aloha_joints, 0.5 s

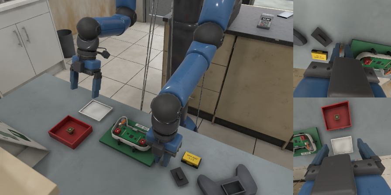R joints -12 1 107 -4 -88 11, 506 -144 987, 35 0 -94, 0 -100 0, 94. L joints 0 23 62 0 -85 0, 571 219 891, 0 0 -100, 0 -100 0, 19. Torso joints 831. Base. Camera 934 371 1472, -67 -38 -64, -50 87 0
[0.006, 0.410, 1.077, -0.002, -1.489, -0.004, 0.20, -0.202, 0.014, 1.871, -0.071, -1.536, 0.188, 1.00, 0.831, 0.000, 0.000, 0.000]

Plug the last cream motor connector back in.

[0.007, 0.426, 1.012, -0.002, -1.441, -0.004, 0.00, -0.202, 0.014, 1.871, -0.071, -1.536, 0.188, 1.00, 0.831, 0.000, 0.000, 0.000]
